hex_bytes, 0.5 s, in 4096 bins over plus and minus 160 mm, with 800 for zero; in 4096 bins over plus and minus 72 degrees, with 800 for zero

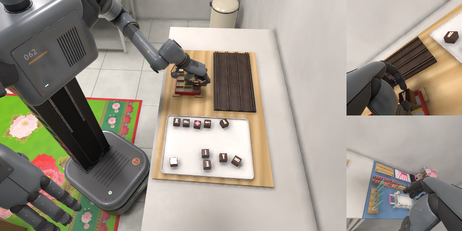R -238 435 130, 0 100 -1, 82 -1 -57, 96, tips 17 -13 122, 29 106 123, 6 107 125, -18 107 121. L 78 829 716, 1 100 2, -100 1 -8, 11, tips 17 -26 108, 25 -64 110, 6 -44 67, -13 -42 59. Camera 890, -3 83 56, 100 3 0

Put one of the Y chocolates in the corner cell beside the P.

7FF80080080080080000080080080080080080080080080080080080080F80E93A7FE80280DEAF800800800800800800800800800800800800
